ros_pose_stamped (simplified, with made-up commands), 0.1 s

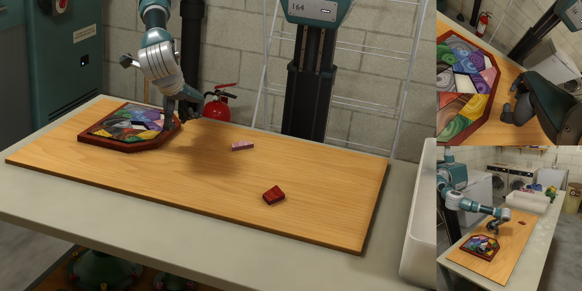R 541 -169 54, -1 0 -100, -99 16 1, 18, tips 17 24 107, 17 70 108, 6 44 74, -10 40 66, -21 39 60. Base. Camera 1771 382 656, -85 -31 -43, -37 93 7
pose: {position: {x: 0.5409, y: -0.1692, z: 0.0538}, orientation: {x: 0.648, y: -0.762, z: -0.005, w: 0.004}}
gripper: {position: 0.0176}
thumb: {thumb_x: 0.0173, thumb_y: 0.0243, thumb_z: 0.1068}
index: {index_x: 0.0170, index_y: 0.0702, index_z: 0.1080}
middle: {middle_x: 0.0064, middle_y: 0.0435, middle_z: 0.0739}
ring: {ring_x: -0.0099, ring_y: 0.0399, ring_z: 0.0661}
little: {little_x: -0.0211, little_y: 0.0386, little_z: 0.0599}
base: {forward: 0.0000, left: 0.0000, turn_left: 0.000}

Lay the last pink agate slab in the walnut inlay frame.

pose: {position: {x: 0.5190, y: -0.1141, z: 0.0540}, orientation: {x: 0.805, y: -0.593, z: -0.004, w: 0.005}}
thumb: {thumb_x: 0.0172, thumb_y: 0.0242, thumb_z: 0.1068}
index: {index_x: 0.0170, index_y: 0.0702, index_z: 0.1079}
middle: {middle_x: 0.0064, middle_y: 0.0435, middle_z: 0.0740}
ring: {ring_x: -0.0099, ring_y: 0.0399, ring_z: 0.0660}
little: {little_x: -0.0209, little_y: 0.0386, little_z: 0.0600}
